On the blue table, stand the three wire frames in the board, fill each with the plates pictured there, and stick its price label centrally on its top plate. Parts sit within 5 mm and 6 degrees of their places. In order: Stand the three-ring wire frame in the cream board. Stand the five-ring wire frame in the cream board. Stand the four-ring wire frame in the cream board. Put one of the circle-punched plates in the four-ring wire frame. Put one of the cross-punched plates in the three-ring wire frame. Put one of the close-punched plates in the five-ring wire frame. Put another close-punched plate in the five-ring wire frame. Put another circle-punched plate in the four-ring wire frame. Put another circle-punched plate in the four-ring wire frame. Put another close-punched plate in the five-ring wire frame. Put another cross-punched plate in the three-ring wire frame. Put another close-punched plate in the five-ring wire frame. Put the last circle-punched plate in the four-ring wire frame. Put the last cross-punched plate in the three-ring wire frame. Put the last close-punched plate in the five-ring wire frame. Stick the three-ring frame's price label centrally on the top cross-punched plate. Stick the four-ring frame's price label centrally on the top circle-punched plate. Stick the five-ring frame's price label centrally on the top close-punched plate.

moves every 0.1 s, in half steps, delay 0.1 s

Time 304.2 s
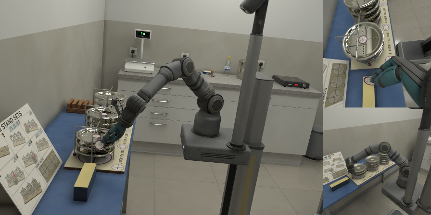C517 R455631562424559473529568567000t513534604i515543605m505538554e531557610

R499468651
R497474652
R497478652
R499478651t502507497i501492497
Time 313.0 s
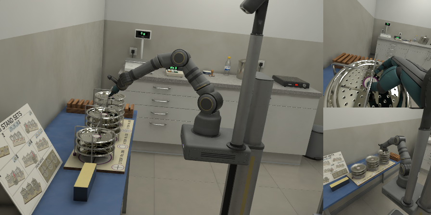C517 R441624710444580521523491597017t515520604i513561606m506537563e531555658

R508484499t493492501
R518476500t494494500
R534466500
R546458500t502503500
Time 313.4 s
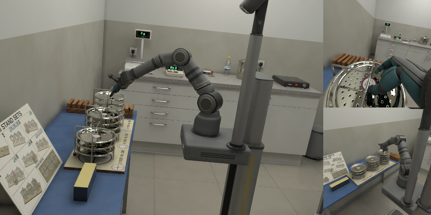C517 R443622710444580520523491597024t508512605i513561606m506537563e533553657

R557456501t504505500
R563458502t504501500i500504500
R573454503t503493500i500509500
R587448503t501491500i500510500
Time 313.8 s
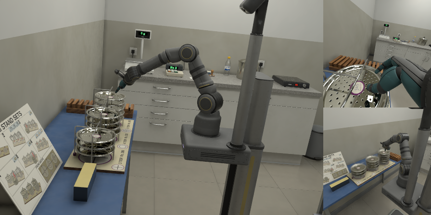C517 R452615710444580520523491597023t512514605i513564606m506537563e540547654

R595442502
R597442502
R583450501
R563460500
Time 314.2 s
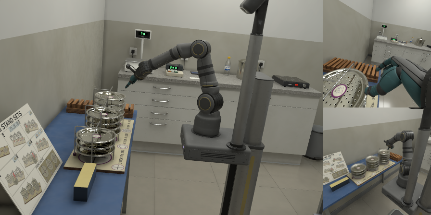C517 R467606710444580520523491597035t512507605i513572606m506537563e553540648

R538476501
hold
hold
hold
